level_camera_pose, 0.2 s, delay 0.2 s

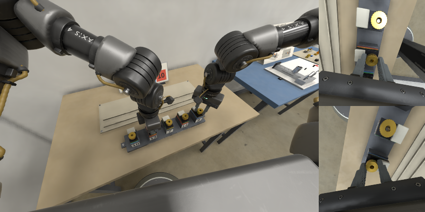R 201 416 315, 0 100 0, -82 0 57, 29. L -33 415 219, 0 100 1, 31 0 -95, 29. Base. Head -10 50. Camera 1363, 0 77 64, 100 0 0
R550604329500600500418500557029 L492604305500600501531500405029 B500500500 E500500

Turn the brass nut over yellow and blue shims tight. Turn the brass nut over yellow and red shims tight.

R551604329500600500494500600000 L491604304500600500444500417000 E499500
